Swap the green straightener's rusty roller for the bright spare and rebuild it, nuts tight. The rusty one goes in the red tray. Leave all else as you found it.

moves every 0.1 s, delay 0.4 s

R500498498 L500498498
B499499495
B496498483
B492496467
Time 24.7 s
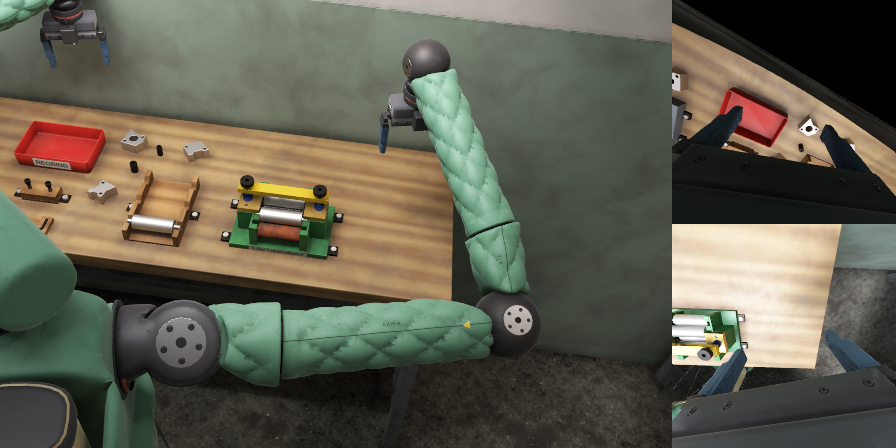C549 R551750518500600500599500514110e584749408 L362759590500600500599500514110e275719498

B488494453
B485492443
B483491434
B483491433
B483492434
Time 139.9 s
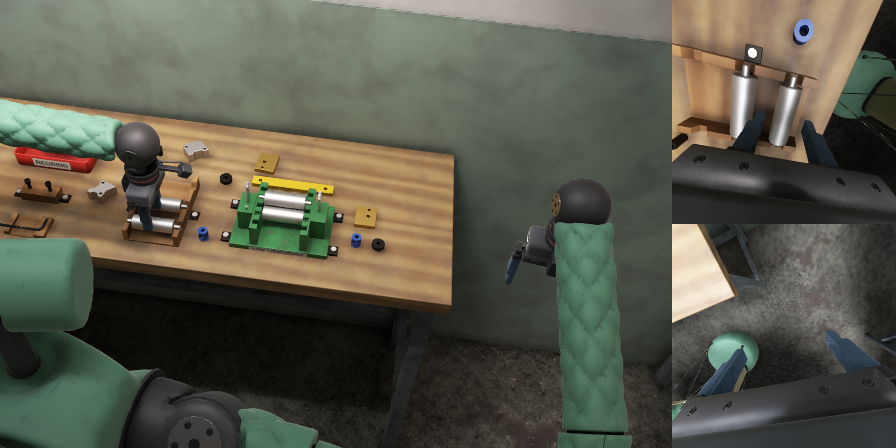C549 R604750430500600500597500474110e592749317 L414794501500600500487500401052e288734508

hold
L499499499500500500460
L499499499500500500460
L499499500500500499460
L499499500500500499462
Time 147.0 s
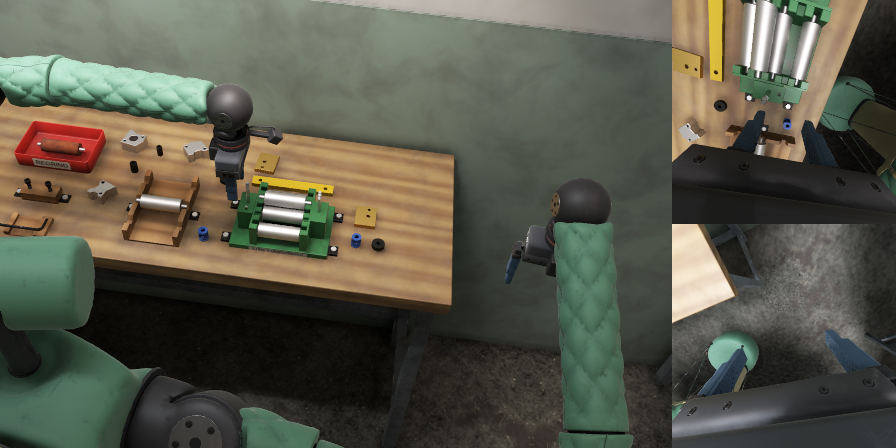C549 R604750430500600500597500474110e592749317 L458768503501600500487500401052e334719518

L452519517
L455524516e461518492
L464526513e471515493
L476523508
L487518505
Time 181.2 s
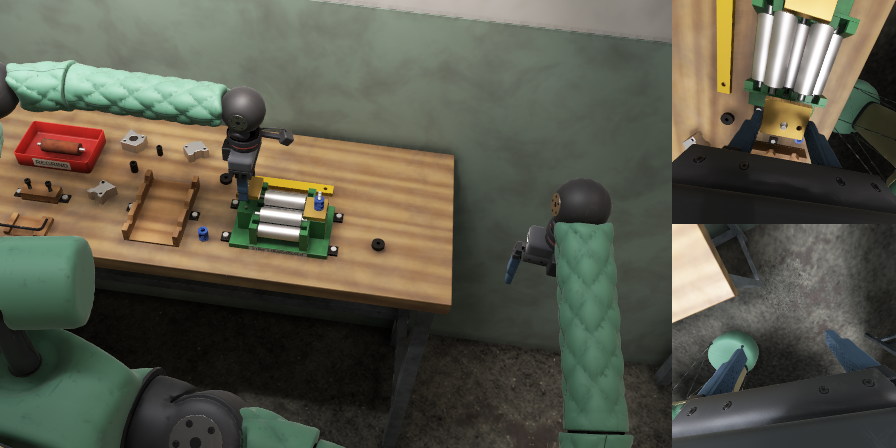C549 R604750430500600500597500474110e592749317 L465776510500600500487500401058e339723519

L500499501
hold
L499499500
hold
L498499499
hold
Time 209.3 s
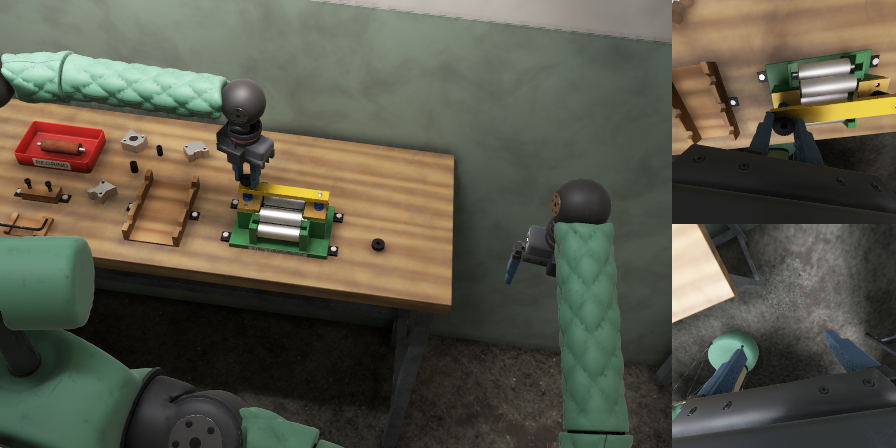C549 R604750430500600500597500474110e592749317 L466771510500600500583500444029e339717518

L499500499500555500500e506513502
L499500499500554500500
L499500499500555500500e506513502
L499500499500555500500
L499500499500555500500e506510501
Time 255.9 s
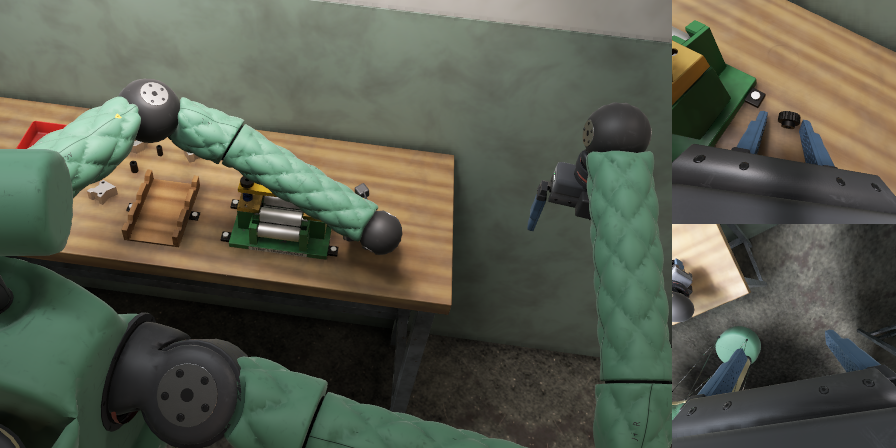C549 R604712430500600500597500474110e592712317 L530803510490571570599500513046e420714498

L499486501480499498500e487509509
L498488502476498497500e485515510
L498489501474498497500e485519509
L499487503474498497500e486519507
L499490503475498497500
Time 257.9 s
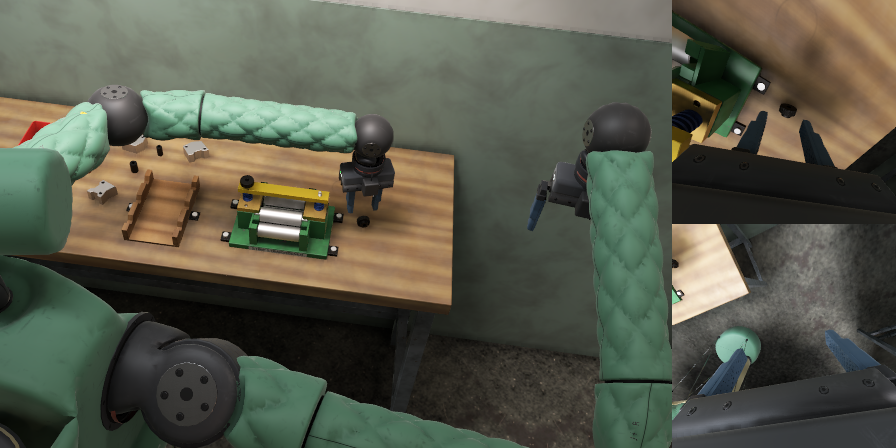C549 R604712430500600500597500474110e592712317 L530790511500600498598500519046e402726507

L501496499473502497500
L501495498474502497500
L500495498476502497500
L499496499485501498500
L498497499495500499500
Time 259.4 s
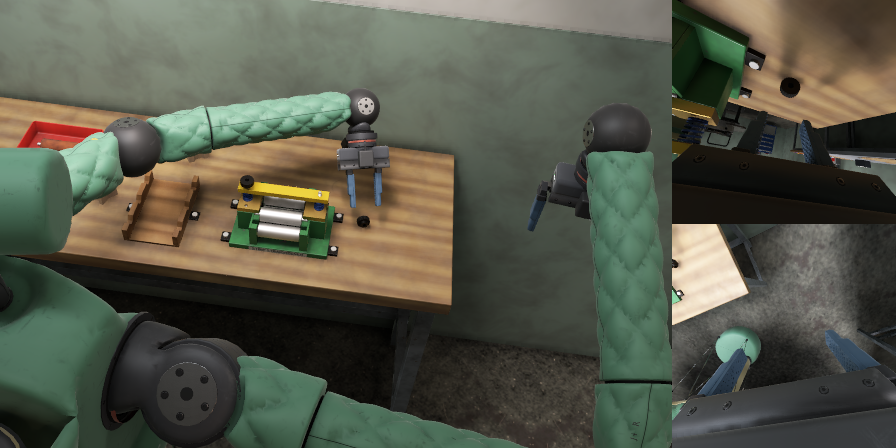C549 R604713430500600500597500474110e592712317 L531788511510571430599500514046e408741501

Le518478492
Le519477490
Le519481489
Le520483488
Le521484486
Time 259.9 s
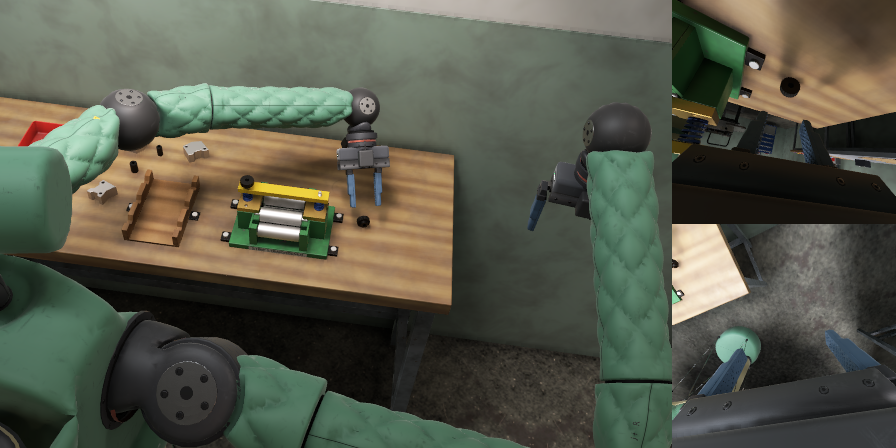C549 R604712430500600500597500474110e592711317 L531788511510571430599500514046e408725504

Le522485485
hold
L498499499
hold
hold
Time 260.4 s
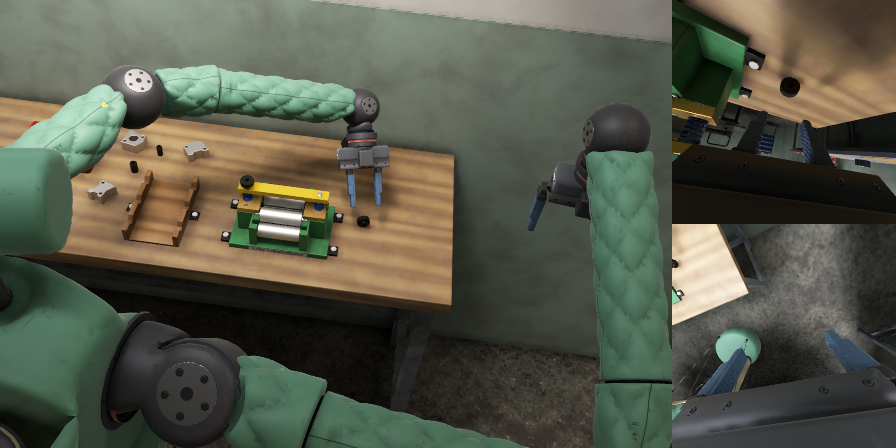C549 R604712430500600500597500474110e592712317 L531788511510570430599500514046e413710503

hold
L498505499
L498513499e511528492
L499519498e509538492
L498522499e510539491
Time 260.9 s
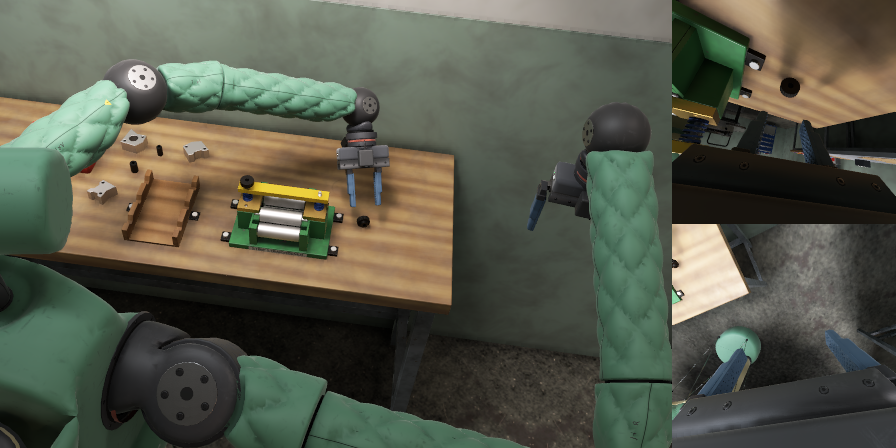C549 R604712430500600500597500474110e592712317 L531788511510571430599500514046e414707502

L498521499e510536489
L498516499e510533489
L498512499e510530489
L498507499e511523489
L498503499e512517489
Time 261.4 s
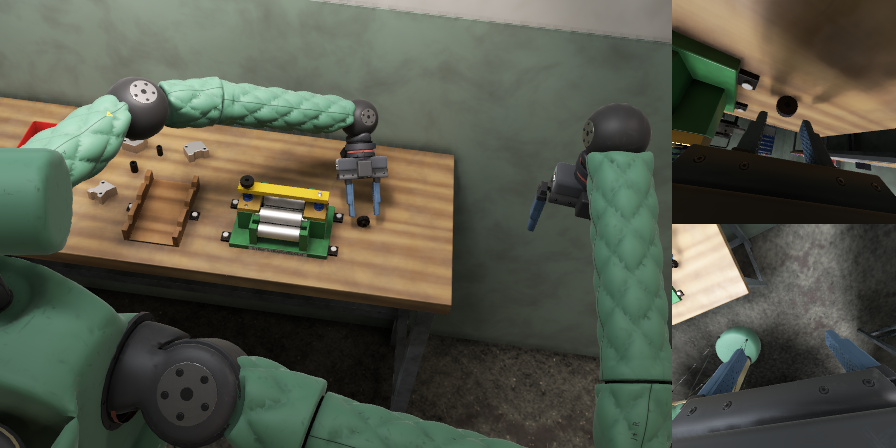C549 R604713430500600500597500474110e592712317 L531797511510571430599500514046e414716502

L499501499e512517489
Le512514489
hold
hold
L498499499500500500460
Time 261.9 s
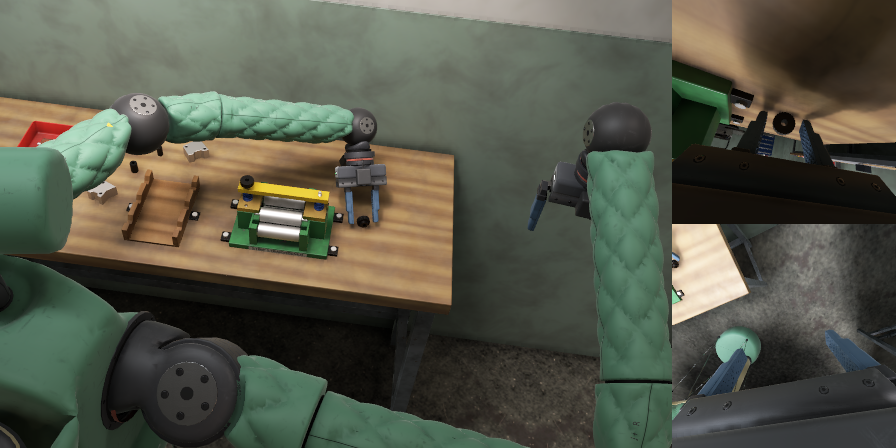C549 R604712430500600500597500474110e592712317 L531803511510571430599500514046e413725501

L498499499500500500460
L498498499500500500460
L498498499500500500471
hold
hold
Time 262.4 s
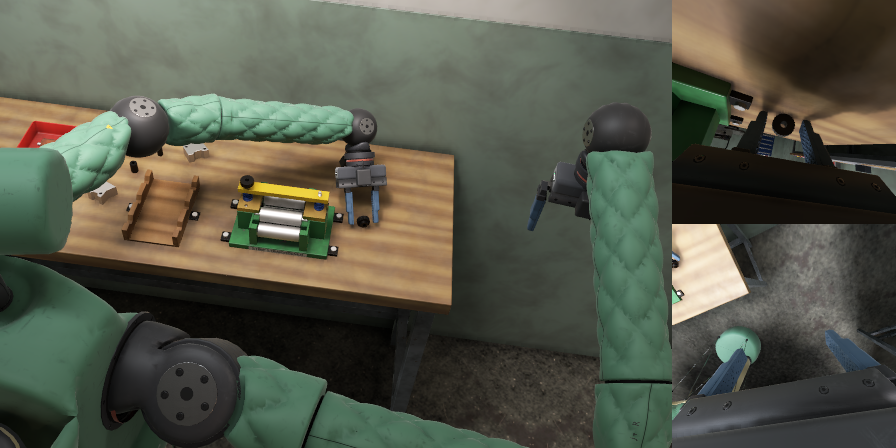C549 R604712430500600500597500474110e592712317 L531803511510571430599500514040e413727501

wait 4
L498495499
L498492499e509509491
L498486499e507510493
L498482499e506510494
L498477499e506506495
L499473499e507500494
L499475499
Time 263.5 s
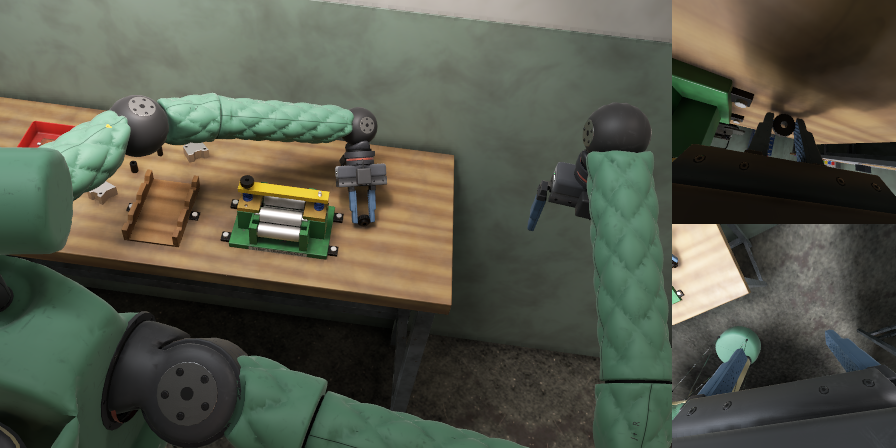C549 R604712430500600500597500474110e592711317 L531802511510571430599500514029e412727502

L498480499502500500500
L498491499511500500500
L498498500520500501500
L499500500525500502500e507466498
L499501500526500502500
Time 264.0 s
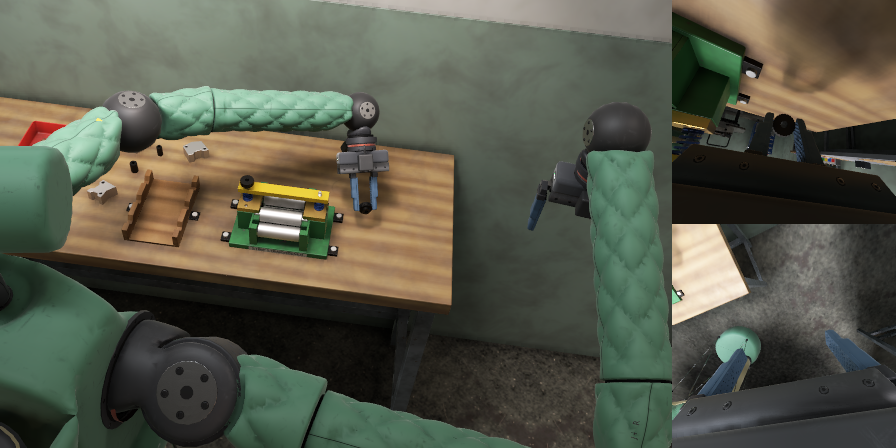C549 R604712430500600500597500474110e592711317 L531791511510571430599500514029e409725504

L499500501526500502500
L498500501527500502500
L498499501527500502500e518464486
L498499501527500502500
L498498501527500502500
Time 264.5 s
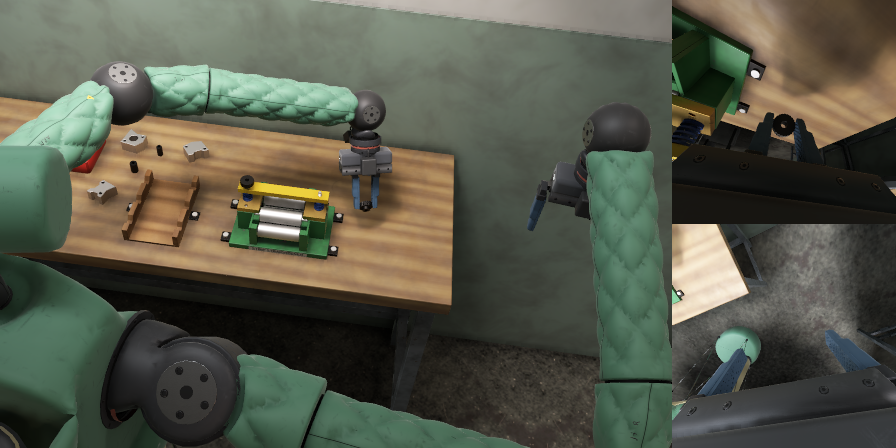C549 R604712430500600500597500474110e592711316 L531790511506590458599500514029e407709506

L498497501527500502500e522484482
L498496501527500502500e521498485
L499496501526500502500e520508487
L499495501526500502500e521512487
L498496500526500502500e521518488
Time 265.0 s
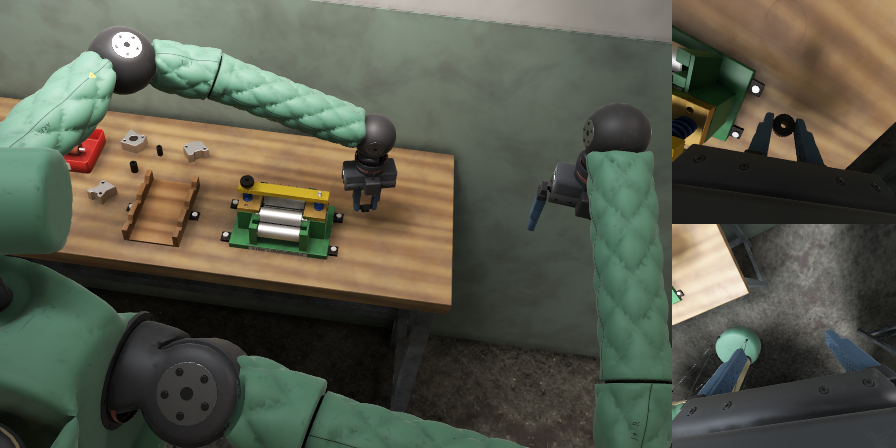C549 R604712430500600500597500474110e592712317 L531791512499600506599500514029e413687501

L498495499526500502500e521521488
L499494499524500502500e520523488
L499495499515500501500e517518490
Le509512495
hold
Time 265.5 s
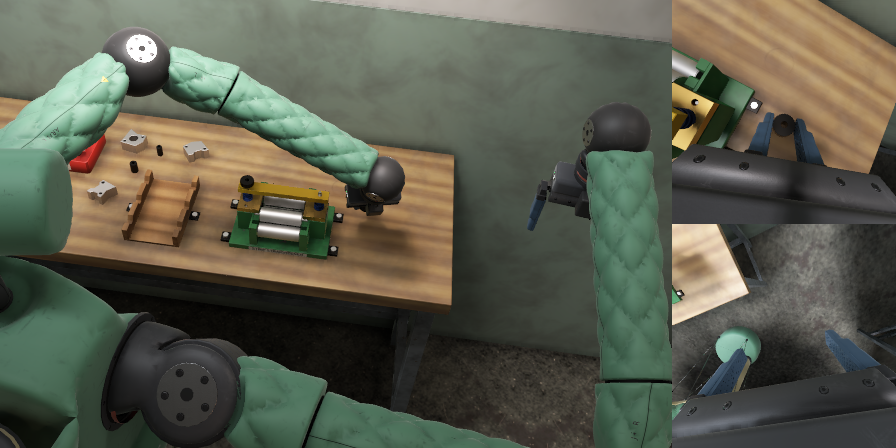C549 R604712430500600500597500474110e592711317 L531789513493585552599500514029e420686496

L498499499500500500500
L499499499
L499506499e505521499
L499513499e502535503
L498519499e501543504
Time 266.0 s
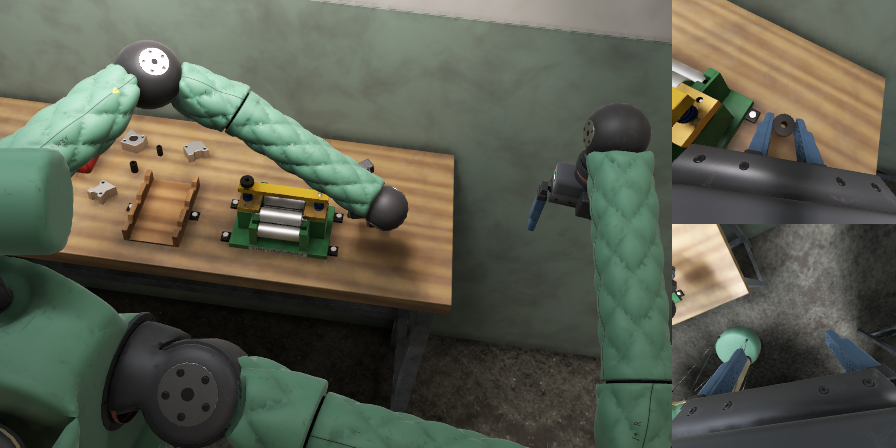C549 R604712430500600500597500474110e592711317 L531788513491571570599500513029e424690494

L498520500e500544503
Re500500503 L498519500e501544501
L498517499e501539499
L499511499e505528496
L499507499e505516495
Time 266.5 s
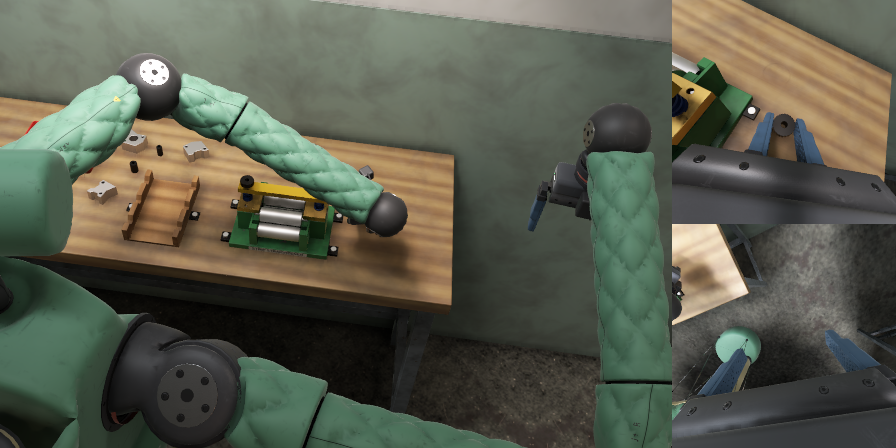C549 R604712430500600500597500474110e592711317 L531794513491571570599500514029e422700496

L499503499
L499502499500500500517
hold
hold
L498498500
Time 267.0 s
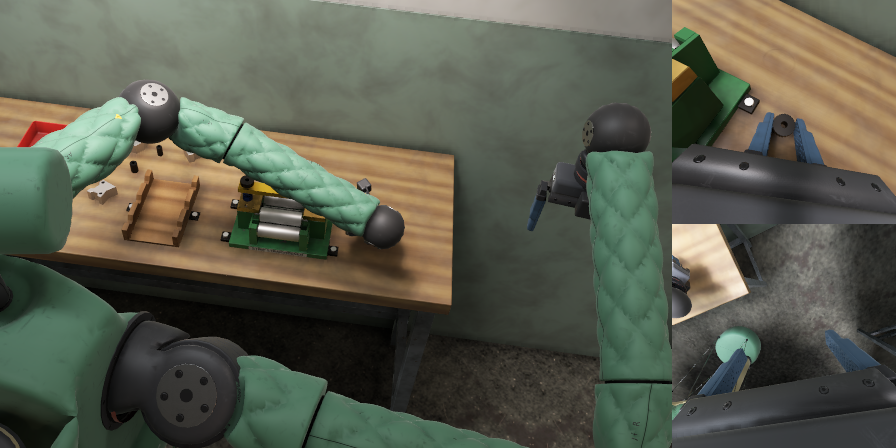C549 R604713430500600500597500474110e592712317 L531802513491571570599500514029e420714498

hold
hold
hold
L499492499
L499486499499500500500
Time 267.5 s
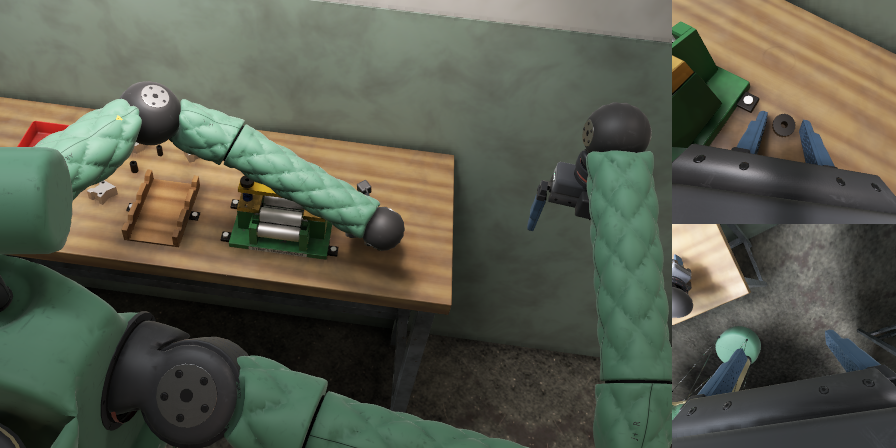C549 R604712430500600500597500474110e592711317 L531803513490571570599500514046e421715498

L499483499492499499500
L498484499483499498500e489503508
L498486500477498497500
L498487499474498496500
L499488499474498497500
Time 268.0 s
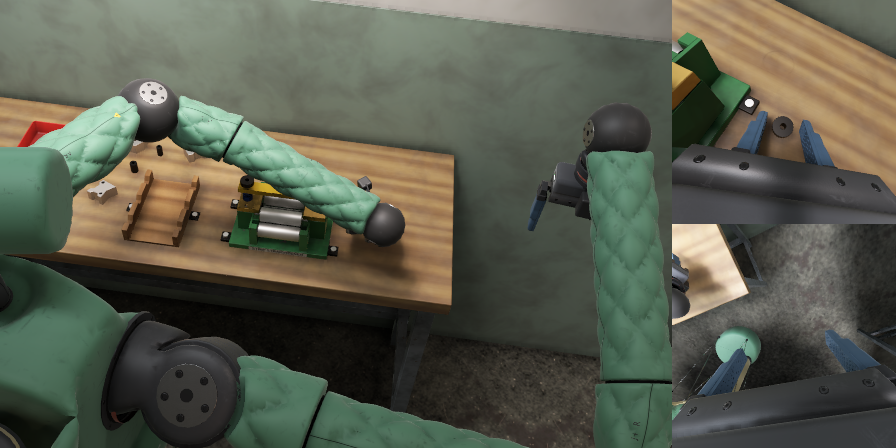C549 R604713430500600500597500474110e592711317 L531800513491572569599500514046e420714498

L499488500473498497500
L499494497473498497500e492523502
L499500496475499497500
L499503496483499498500
L499503497492499499500
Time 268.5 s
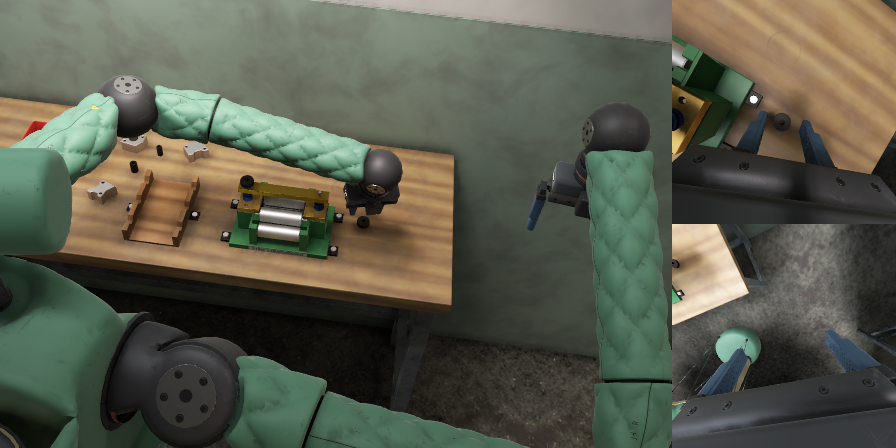C549 R604712430500600500597500474110e592712317 L531793513495595531598499517046e409718505

hold
hold
L498498499
L498499500
hold
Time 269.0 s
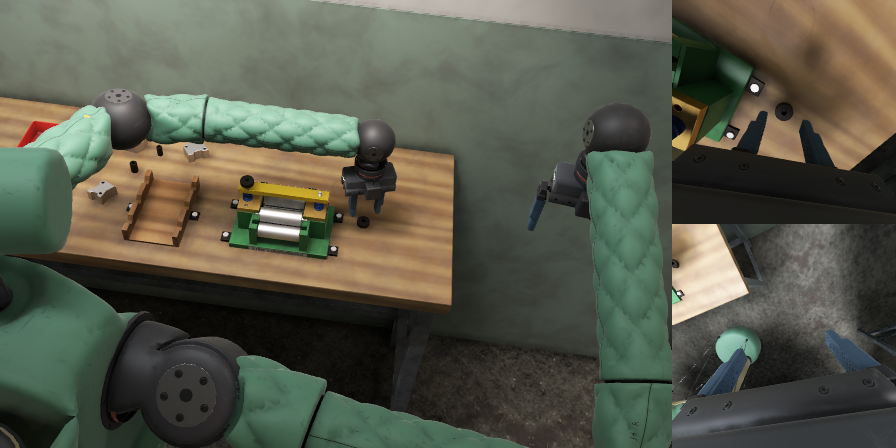C549 R604712430500600500597500474110e592712317 L531794512500600500598500520046e404727506

hold
L499503499
L499509499
L499516499
L499520500
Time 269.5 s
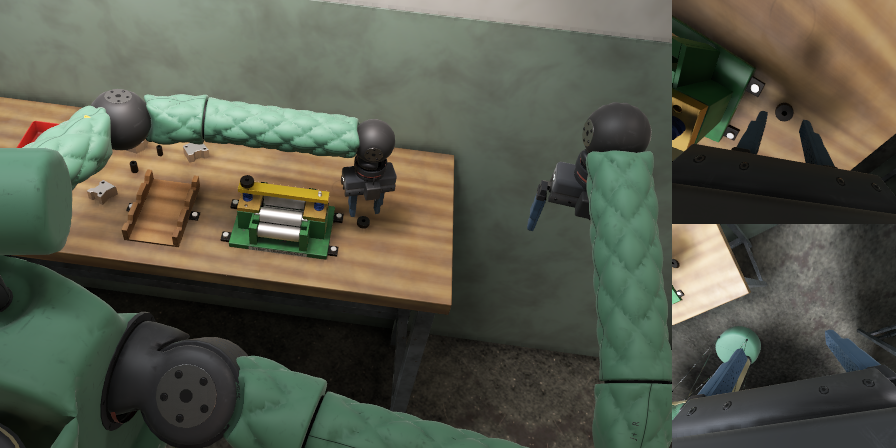C549 R604712430500600500597500474110e592712317 L531794512500600500598500520046e404727506

L499517499
L499509499
L498503499
hold
hold
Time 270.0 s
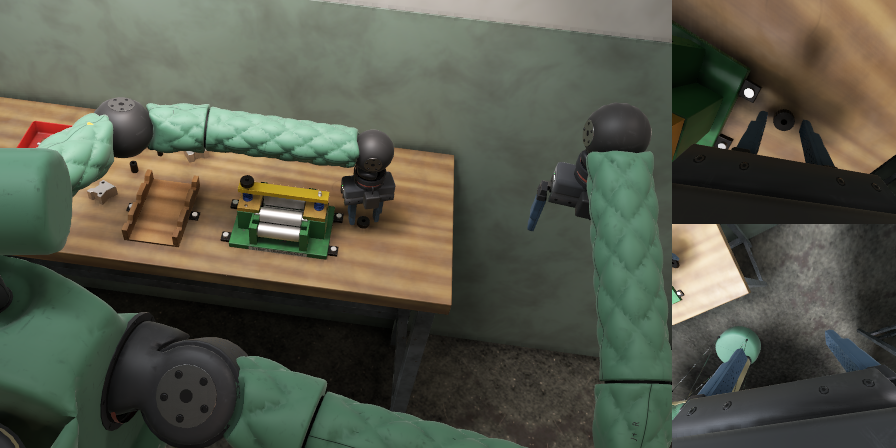C549 R604712430500600500597500474110e592712317 L531802512500600500598500520046e404732505

L499499500500500500460
L499499500500500500460
L499498499500500500460
L498498499500500500490
L498498499500500500490
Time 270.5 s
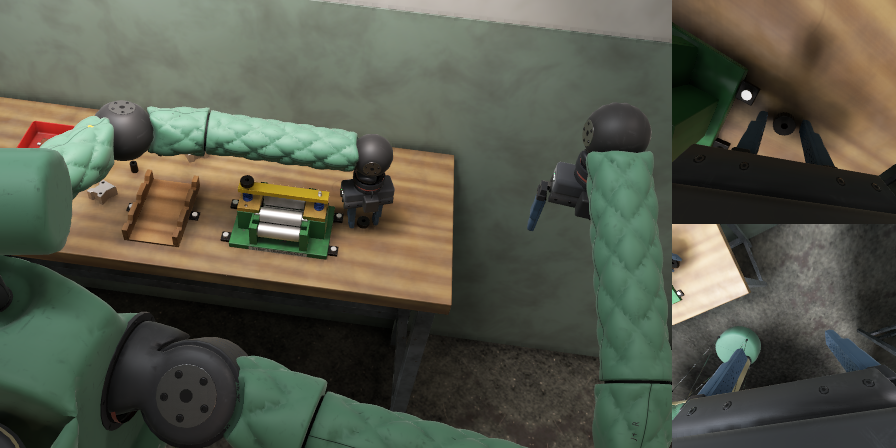C549 R604712430500600500597500474110e592712317 L531804512500600500598500520046e404733505

L498498499500500500490
L499498499
hold
hold
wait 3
L498491500500498500500e508496496
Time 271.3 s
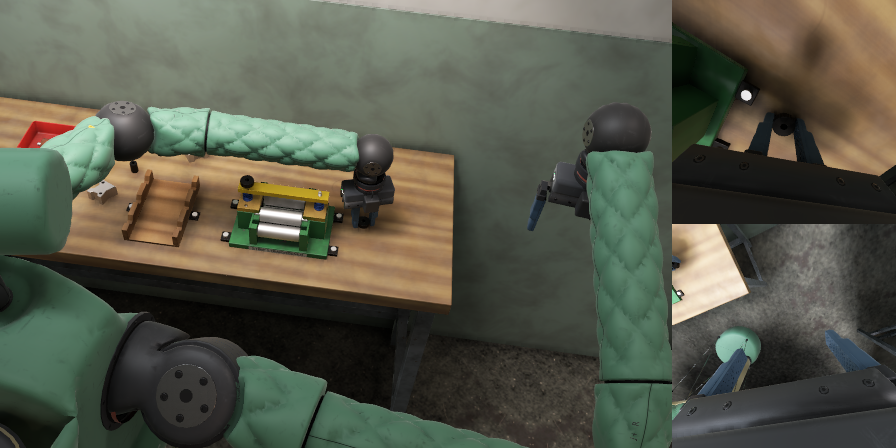C549 R604712430500600500597500474110e592712317 L531804512500600500598500520029e405733505

L497481499500495500500
L495467498500491500500
L491456498500488500500
L485449497500484500500e495479506
L479450496500482500500e488477509
Re501495503 L474452495500481500500e485481510
L469456494499480500500e480484511
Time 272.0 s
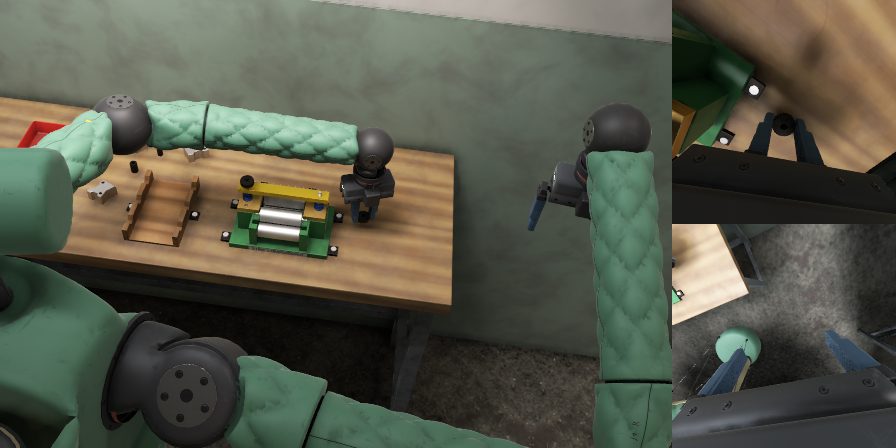C549 R604713430500600500597500474110e592712317 L530797511500600500596500527029e403729506

L464460492499480500500
L461469493500480500500
L467485493500483501500
L475500495499486501500
L486509497499489500500
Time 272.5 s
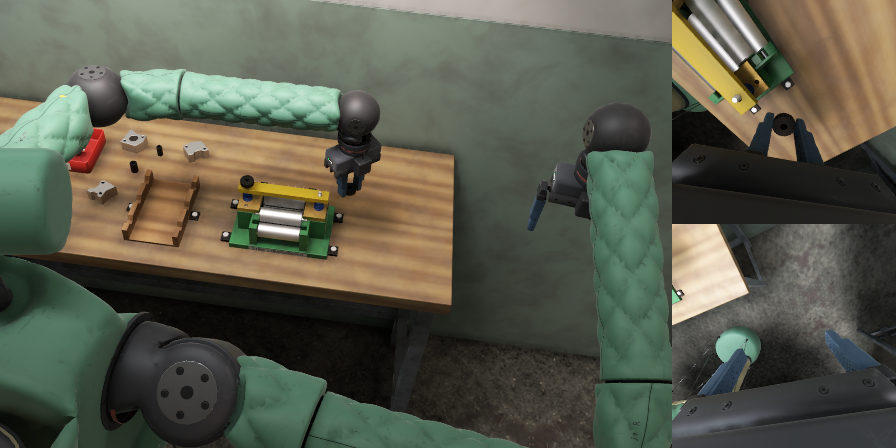C549 R604712430500600500597500474110e592711317 L519772509500600500582499557029e391717513

L495509498500493500500
L498507499
L499503499500499500500
L498501499
hold
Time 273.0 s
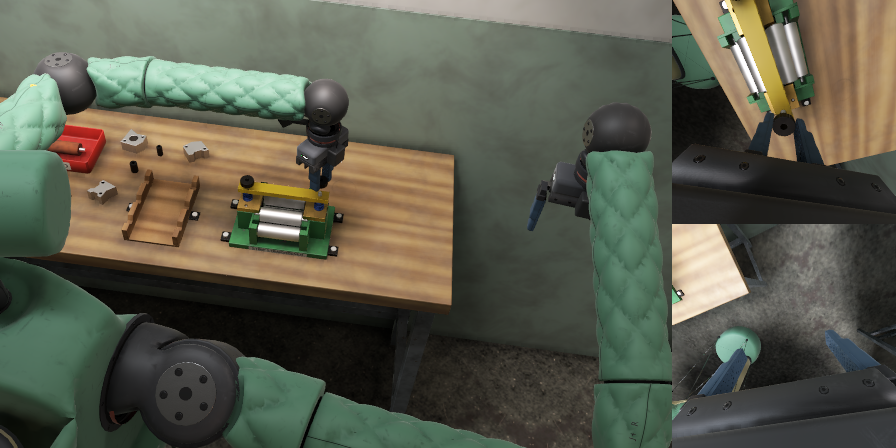C549 R604712430500600500597500474110e592712317 L505766505500600500562500578029e378716517

hold
hold
hold
L500500499
L500501499
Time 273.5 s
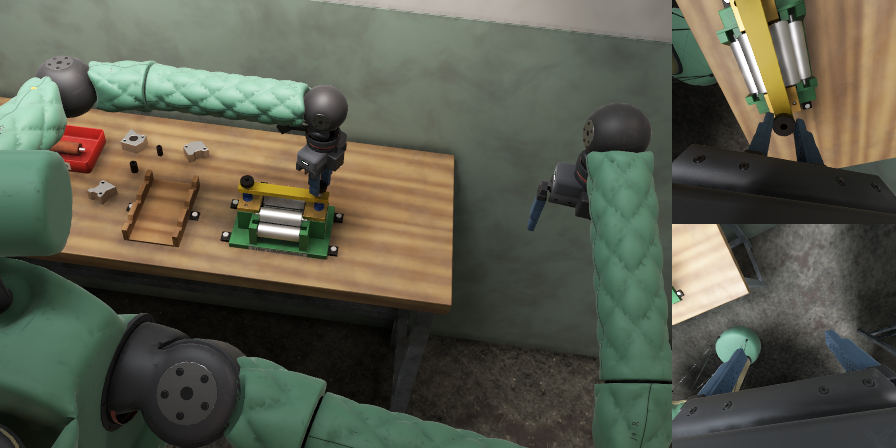C549 R604712430500600500597500474110e592712317 L505769505500600500559500580029e378717517

L499502499
L498502500
L498503500
L499502499
L499500499
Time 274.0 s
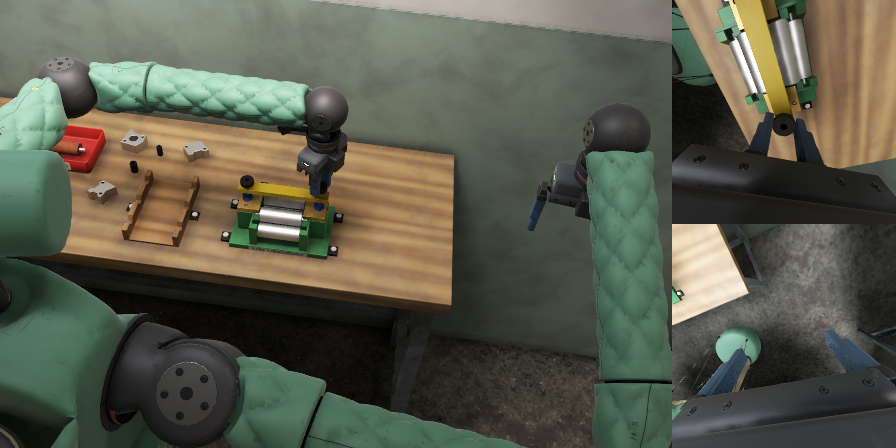C549 R604713430500600500597500474110e592712317 L505770505500600500560500580029e378718517

hold
hold
L499500500500523500500e506497498
L499500500500545500500
L499500500500554500500
L499500500500554500500e506498498
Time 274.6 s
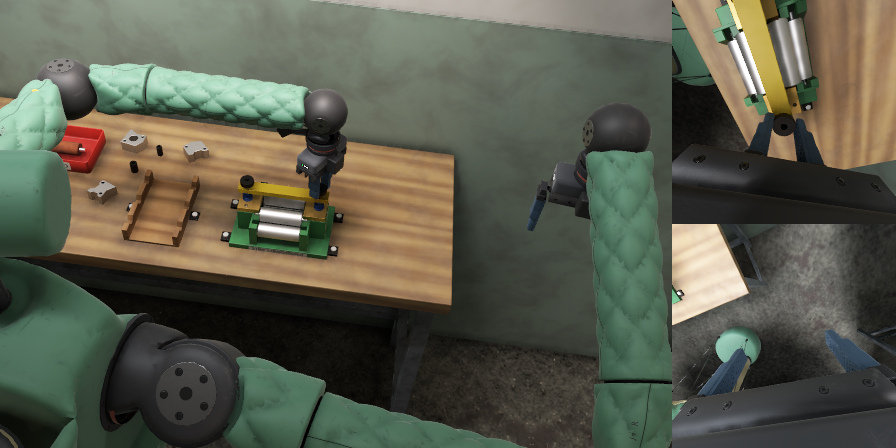C549 R604712430500600500597500474110e592712317 L505771505500600500560500580029e378719517

L499500499500555500500
L499500499500555500500
L499500499500555500500e506499498
L499500499500554500500
L499500499500555500500
